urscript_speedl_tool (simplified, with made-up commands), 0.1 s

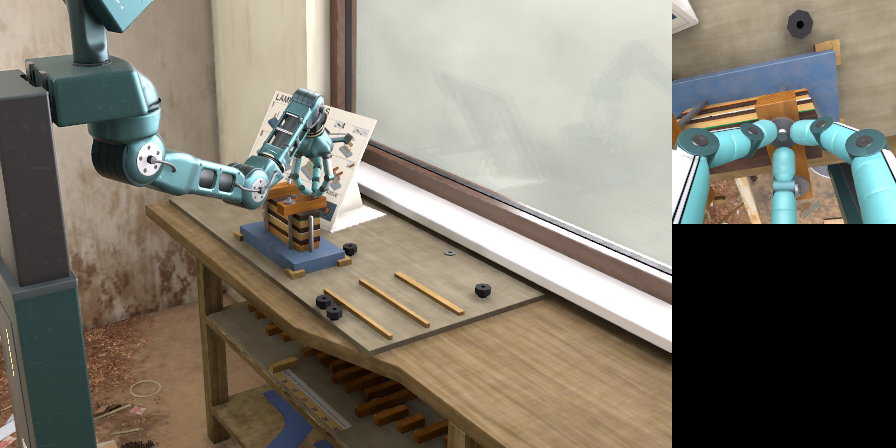R -57 732 2067, 0 100 0, -16 0 -99, 14, tips 0 -15 151, 13 7 151, -14 8 151. Base. Camera 926, 0 37 93, 100 0 0

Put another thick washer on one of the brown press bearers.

speedl(in_tool([0.000, 0.000, 0.007, 0.00, 0.00, 0.00]), a=5)
rq_move(255)
set_thumb([0.000, 0.000, 0.000])
set_index([0.000, 0.000, 0.000])
set_middle([0.000, 0.000, 0.000])
set_base([0.000, 0.000, 0.00])
